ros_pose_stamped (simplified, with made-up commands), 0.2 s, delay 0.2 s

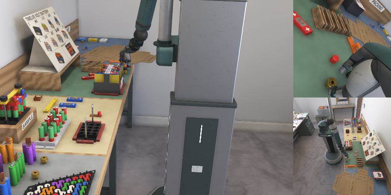R 451 384 864, 0 0 -100, 73 68 0, 20, tips 15 23 125, 15 71 125, 6 44 75. Base. Camera -1415 192 1431, 93 3 -37, 5 -100 4
pose: {position: {x: 0.4511, y: 0.3841, z: 0.8637}, orientation: {x: -0.401, y: -0.916, z: -0.001, w: 0.001}}
gripper: {position: 0.0197}
thumb: {thumb_x: 0.0151, thumb_y: 0.0226, thumb_z: 0.1246}
index: {index_x: 0.0150, index_y: 0.0711, index_z: 0.1252}
middle: {middle_x: 0.0059, middle_y: 0.0436, middle_z: 0.0745}
base: {forward: 0.0000, left: 0.0000, turn_left: 0.000}

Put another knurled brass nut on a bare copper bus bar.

pose: {position: {x: 0.4515, y: 0.3833, z: 0.8622}, orientation: {x: -0.401, y: -0.916, z: -0.001, w: 0.000}}
gripper: {position: 0.0200}
thumb: {thumb_x: 0.0146, thumb_y: 0.0222, thumb_z: 0.1238}
index: {index_x: 0.0149, index_y: 0.0712, index_z: 0.1252}
middle: {middle_x: 0.0058, middle_y: 0.0436, middle_z: 0.0746}
base: {forward: 0.0001, left: 0.0000, turn_left: 0.000}
